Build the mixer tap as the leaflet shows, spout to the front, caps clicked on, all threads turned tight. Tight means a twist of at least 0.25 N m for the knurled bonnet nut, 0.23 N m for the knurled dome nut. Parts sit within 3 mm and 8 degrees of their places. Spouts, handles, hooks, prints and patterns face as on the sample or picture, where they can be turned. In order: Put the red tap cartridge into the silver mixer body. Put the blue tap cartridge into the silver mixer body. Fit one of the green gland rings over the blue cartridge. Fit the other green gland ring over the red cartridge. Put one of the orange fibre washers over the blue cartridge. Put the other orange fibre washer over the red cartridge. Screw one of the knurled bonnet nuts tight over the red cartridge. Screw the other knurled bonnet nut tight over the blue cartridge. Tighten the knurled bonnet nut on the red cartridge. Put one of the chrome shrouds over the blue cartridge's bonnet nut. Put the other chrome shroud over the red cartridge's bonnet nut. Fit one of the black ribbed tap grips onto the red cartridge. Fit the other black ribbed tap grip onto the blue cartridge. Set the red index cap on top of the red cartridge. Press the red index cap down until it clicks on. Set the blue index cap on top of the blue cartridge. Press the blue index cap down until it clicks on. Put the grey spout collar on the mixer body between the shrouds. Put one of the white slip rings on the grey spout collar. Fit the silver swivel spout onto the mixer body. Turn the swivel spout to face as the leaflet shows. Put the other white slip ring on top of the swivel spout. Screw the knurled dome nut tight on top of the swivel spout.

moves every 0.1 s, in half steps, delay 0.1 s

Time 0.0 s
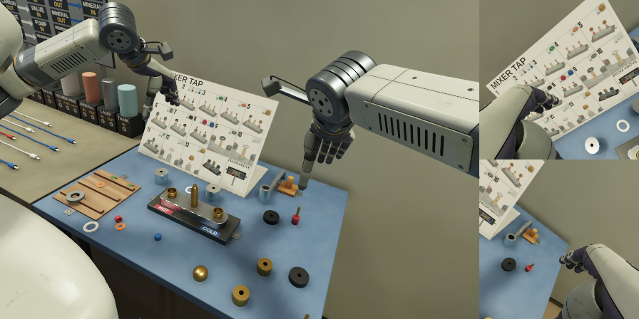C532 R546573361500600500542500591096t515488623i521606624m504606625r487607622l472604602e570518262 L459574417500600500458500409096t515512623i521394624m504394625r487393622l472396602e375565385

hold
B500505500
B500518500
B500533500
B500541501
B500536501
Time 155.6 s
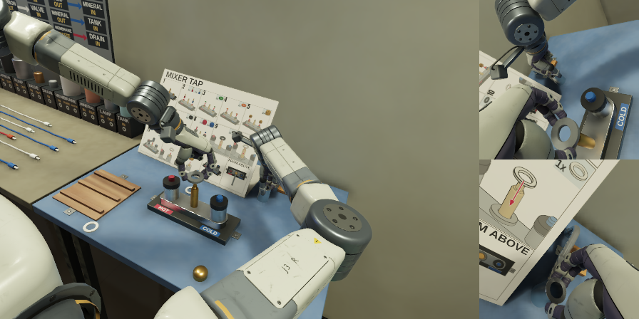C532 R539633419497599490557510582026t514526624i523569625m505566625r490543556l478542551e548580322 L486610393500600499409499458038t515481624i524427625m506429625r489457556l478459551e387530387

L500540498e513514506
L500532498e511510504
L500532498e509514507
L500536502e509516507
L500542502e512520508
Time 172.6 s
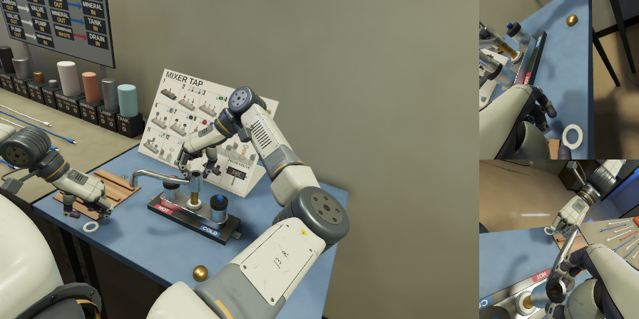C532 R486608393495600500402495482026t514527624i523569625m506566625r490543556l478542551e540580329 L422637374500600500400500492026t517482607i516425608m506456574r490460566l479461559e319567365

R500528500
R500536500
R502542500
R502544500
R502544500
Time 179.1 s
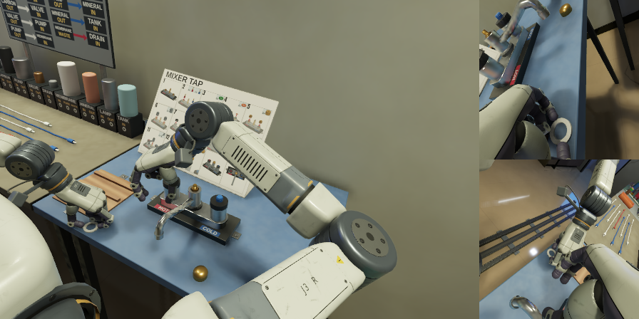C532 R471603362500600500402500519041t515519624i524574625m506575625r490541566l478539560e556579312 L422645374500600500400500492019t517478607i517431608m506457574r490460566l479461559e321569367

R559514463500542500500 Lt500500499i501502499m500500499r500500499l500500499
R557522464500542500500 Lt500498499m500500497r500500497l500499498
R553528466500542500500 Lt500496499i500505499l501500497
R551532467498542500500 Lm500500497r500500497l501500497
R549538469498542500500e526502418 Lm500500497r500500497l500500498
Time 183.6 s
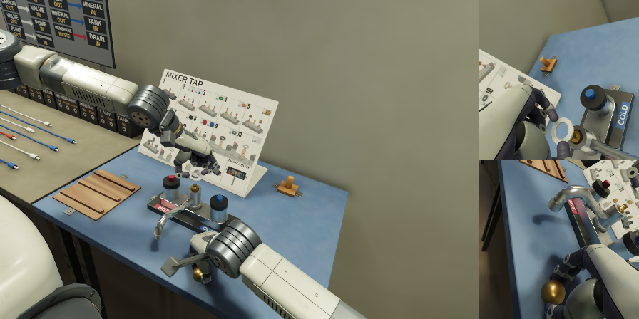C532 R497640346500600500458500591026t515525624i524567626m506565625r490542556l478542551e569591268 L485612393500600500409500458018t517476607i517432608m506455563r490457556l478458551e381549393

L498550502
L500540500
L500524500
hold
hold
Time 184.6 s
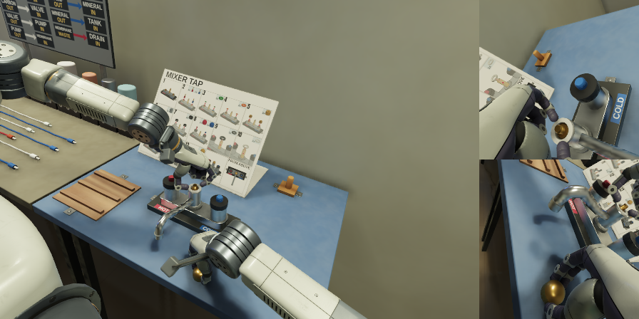C532 R497641346500600500458500591026t515525624i524567625m506565625r489543556l478542551e569591268 L485619393501600500409501458018t517477607i517432608m506455563r490457556l478458551e382553394

hold
hold
hold
hold
Rt502512497
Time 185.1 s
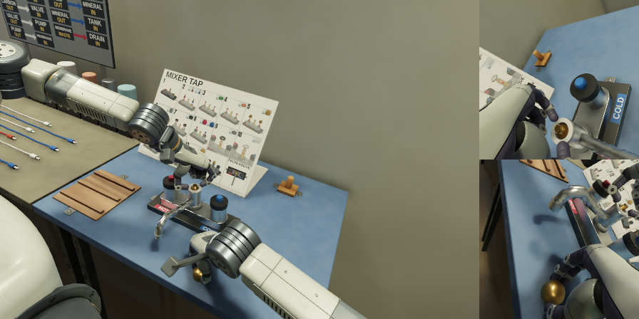C532 R497641346500600500458500591026t515525624i524567625m506565625r489543556l478542551e569591268 L485619393501600500409501458018t517477607i517432608m506455563r490457556l478458551e382553394

hold
hold
hold
hold
hold
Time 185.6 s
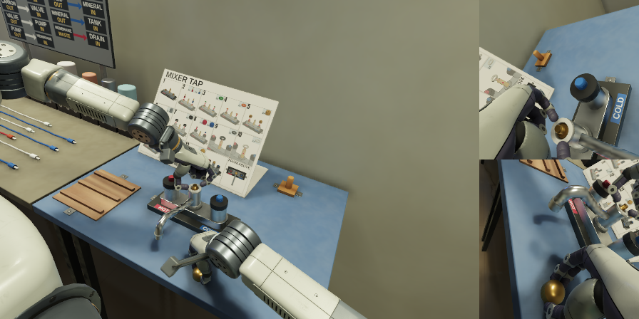C532 R497641346500600500458500591025t516526624i524567625m506565625r489543556l478542551e569591268 L485619393501600500409501458018t517477607i517432608m506455563r490457556l478458551e382553394

hold
hold
hold
hold
hold
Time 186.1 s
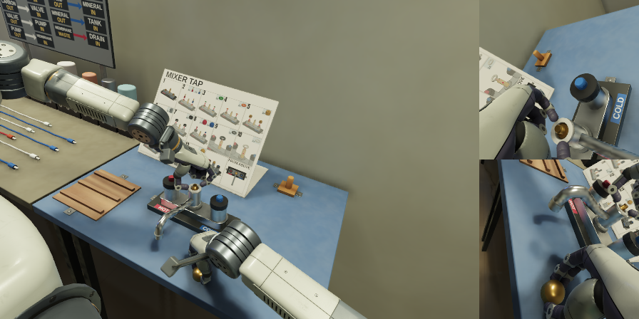C532 R497641346500600500458500591025t516526624i524567625m506565625r489543556l478542551e569591268 L485619393501600500409501458018t517477607i517432608m506455563r490457556l478458551e382553394

hold
hold
hold
hold
hold
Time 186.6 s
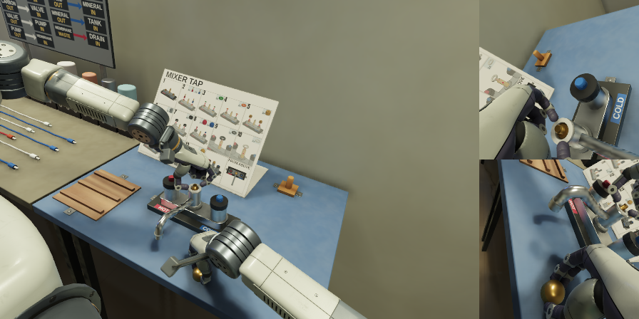C532 R497641346500600500458500591025t516526624i524567625m506565625r489543556l478542551e569591268 L485619393501600500409501458018t517477607i517432608m506455563r490457556l478458551e382553394

Rt500511498
hold
hold
L500502500i501506498
R500498500 Lt499499499i500502499
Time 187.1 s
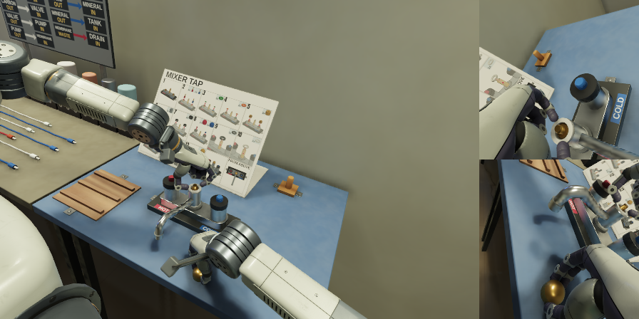C532 R497641346500600500458500591026t515525625i524567625m506565625r489543556l478542551e569591268 L485619393501600500409501458018t517477607i517432608m506455563r490457556l478458551e382553394

R500486502 L500500500t500501500i500499500
R500472502 L500498500t500503500i500497500
R497456509 L500484500t499506501i499495500
R495446519e503476530 L495466497t499505500i499493500m500501504r500500503l500501501e495478497
R490436538 L476458480m500501507r500502506l501502505e476468492
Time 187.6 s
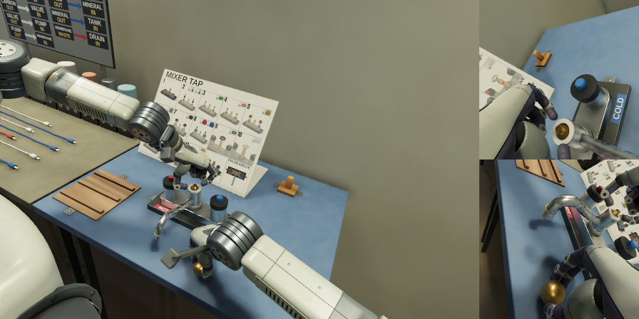C532 R496633347500600500458500591026t515525625i524567625m506565625r489543556l478542551e570588271 L485617393500600500409500458025t516482608i516427608m506456564r490457556l478458551e382552394

R489432555 L454464457t500500499m500502507r500504505l500502504
R482430572 L432482435m500500506r500502505l501502506
R480432583 L420498425m500500504r500499503
R479436591 L415518419m500499503r500499503l501500504e437504491
R480440593 L420532425r500500502e446510491
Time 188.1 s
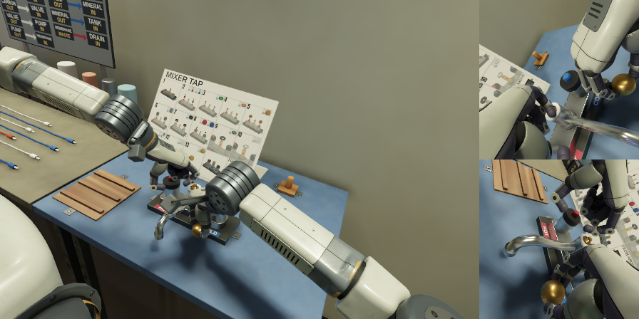C532 R493617364500600500458500591026t515525625i524567625m506565625r489543556l478542551e566584291 L470613379501600501409501458026t516482607i516424608m506457573r490458564l479461558e369548392

R478444595t500512497m500496499 L437544440r500501502l500500501
R478446597 L458552459
R480452593 L478550479
R482460584 L493540493
R487474565502498502500e470480548 L502522498
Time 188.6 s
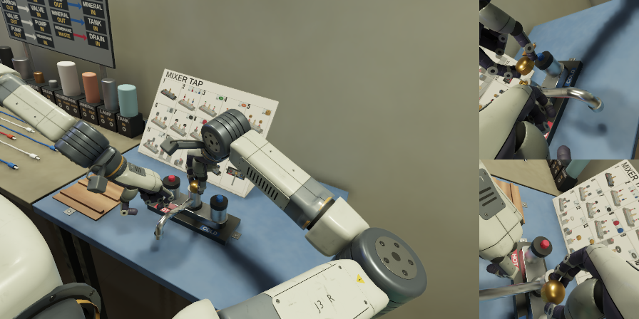C532 R487605387500600500458500591025t514526624i524567625m507565625r489543556l478542551e557578311 L460624369500600500409500458027t516482607i516424608m506456574r490459566l478461559e363555392

R490484546 L508508497
R496494523 L508500497
L508500497
R500500500
hold
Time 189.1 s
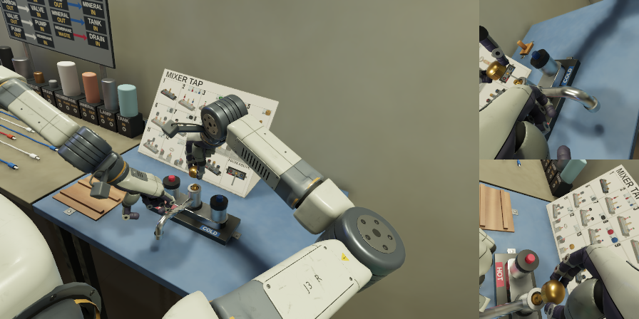C532 R486603393500600501457499590025t514526624i524567625m507565625r489543556l478542551e554576315 L462625369500600500409500458027t516482607i516424608m506456574r490459566l478461559e365556393

Rt502511497i499493498m499495498
hold
hold
R500516500
R500534498
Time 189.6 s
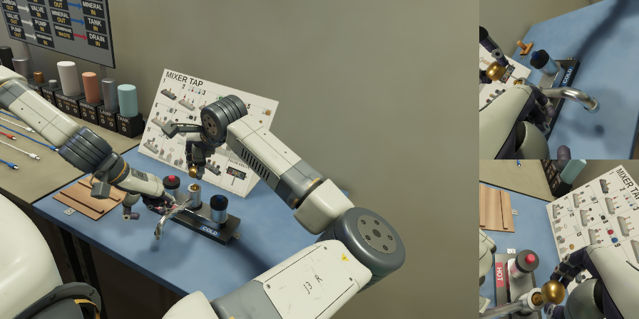C532 R486604393500600501457499590025t515526624i524567625m506565625r489543556l478542551e554577315 L462625369500600500409500458027t516482607i516424608m506456574r490459566l478461559e365556393

R500544498
R502540498
R502532500
R500526500
hold
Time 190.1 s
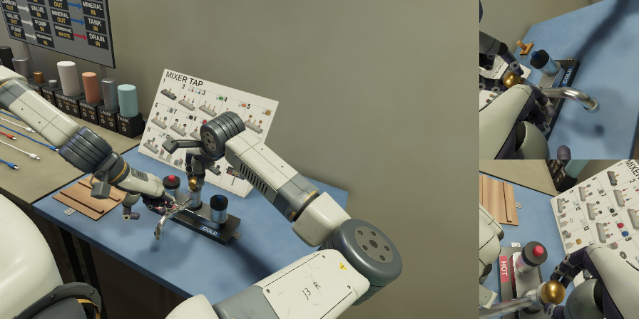C532 R486613393500600501457499590025t515526624i524567625m506565625r489543556l478542551e555582313 L462625369500600500409500458027t516482607i516424608m506456574r490459566l478461559e365556393

hold
hold
R500504500498544500500e490508512
R500504500498586500500
R500504500500614500500
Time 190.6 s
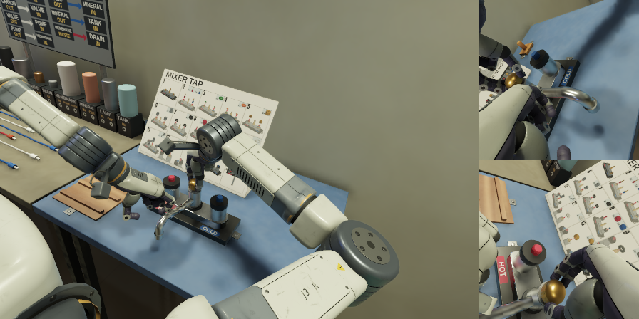C532 R486613392499600500481500598025t515526624i524567625m506565625r489543556l478542551e553583315 L462625369500600500409500458027t516482607i516424608m506456574r490459566l478461559e365556393

R500502500500614498500t501509498i499495499m500497499
R500502500500582498500t501504500i500498500m500499500
R500500502500540498500t500499500i500501500m500501500
R500500502t501497500i500503500m500503500
R500500502500502500500t501496500i500506500m500505500
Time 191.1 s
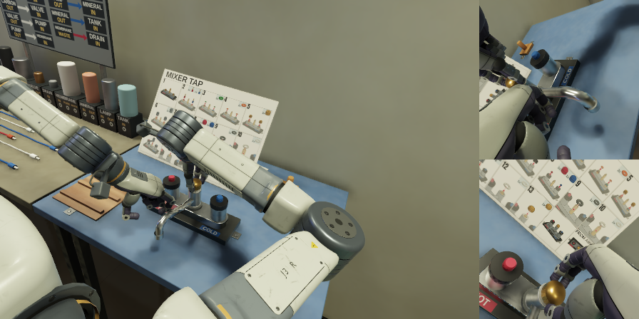C532 R486613392500600500535500594029t514523624i524568625m506566625r489543556l478542551e546582324 L462625369500600500409500458027t516482607i516424608m506456574r490459566l478461559e365556393

R501498508t501491500i500510500m500511500r500498503l500500502
R501496516t501492500r500498506l501498505
R491496528500494500500t501496500r501498506l500499503
R476498537500486500500r500500503l501498505
R479500544502480500500r500500502l500500503
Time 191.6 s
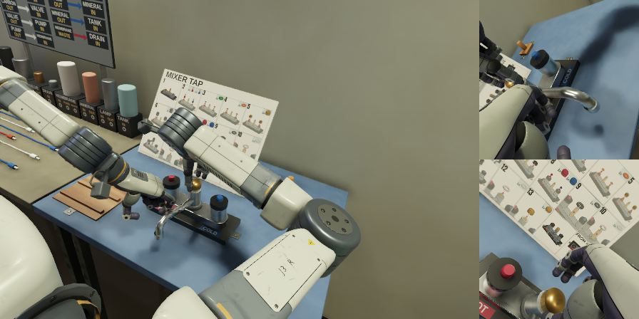C532 R484613397500600500531500595051t514511624i524578625m506577625r490540562l478540555e543582326 L462625369500600500409500458027t516482607i516424608m506456574r490459566l478461559e365556393

R496500547502478500500t501505500r500500502l500500502
R519500541500480500500t500507500l500500502
R538500530500480500500t498509499r500500502e521492482
R548502506500480500500t495508499r500500502
R548502484502478500500t491505499r500500502
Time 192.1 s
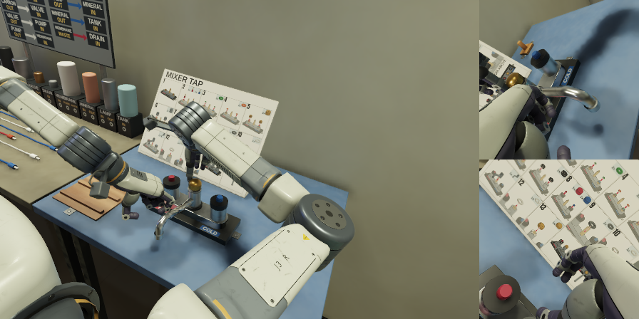C532 R487613405500600500515500599042t521521624i524578625m506577625r490540565l478540559e545581325 L461625369500600500409500458027t516482607i516424608m506456574r490459566l478461559e365556393

R530502460500478500500t492499500l501499501
R506502450500478500500t494495500
R478502455500478500500t498494501
R460502468500478500500t500494501
R447502489500478500500t502495501
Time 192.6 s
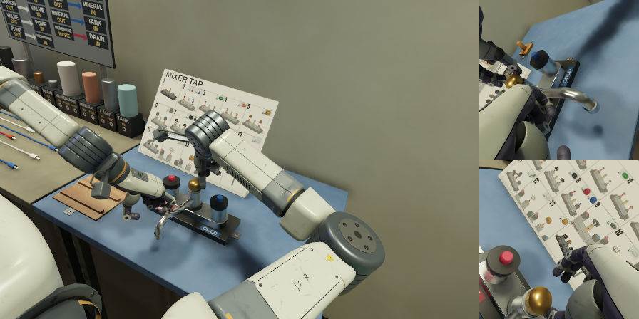C532 R488613396500600501497499600045t509518624i524578625m506577625r490540566l479539560e551583318 L462625369500600500409500458027t516482607i516424608m506456574r490459566l478461559e365556393

R446500507500480500500t505497501
R456500528500480500500t507500500
R473500543500480500500t507504500
R498500549500480500500t505508500
R522500545500480502500t501510500
